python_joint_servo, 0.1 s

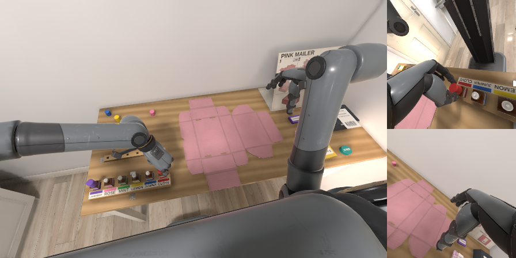R joints 6 16 24 138 25 -111 -2, 436 -382 321, 0 0 -100, 100 0 0, 96, tips 17 -13 122, 29 106 123, 6 107 125, -18 107 121. L joints 69 54 -96 117 100 -49 -71, 366 62 90, 8 6 -99, 71 70 10, 9, tips 15 -29 123, 25 -64 125, 6 -45 64, -13 -42 57. Torso joints 769. Base. Camera 119 -15 711, 54 -12 -83, -21 -98 0
right.servo_j([0.111, 0.271, 0.411, 2.411, 0.442, -1.941, -0.042])
right.gripper.move(0.096)
right.move_thumb(0.017, -0.013, 0.122)
right.move_index(0.029, 0.106, 0.123)
right.move_middle(0.006, 0.107, 0.125)
right.move_ring(-0.018, 0.107, 0.121)
left.servo_j([1.198, 0.937, -1.673, 2.050, 1.752, -0.855, -1.237])
left.gripper.move(0.009)
left.move_thumb(0.015, -0.029, 0.123)
left.move_index(0.025, -0.064, 0.125)
left.move_middle(0.006, -0.045, 0.064)
left.move_ring(-0.013, -0.042, 0.057)
torso.move(0.769)
base.move(0.000, 0.000, 0.000)

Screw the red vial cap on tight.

right.servo_j([0.112, 0.270, 0.413, 2.411, 0.443, -1.942, -0.043])
left.servo_j([1.231, 0.801, -1.650, 1.947, 1.828, -1.130, -1.643])
left.gripper.move(0.000)
left.move_thumb(0.020, -0.047, 0.118)
left.move_index(0.024, -0.045, 0.118)
left.move_ring(-0.013, -0.043, 0.056)
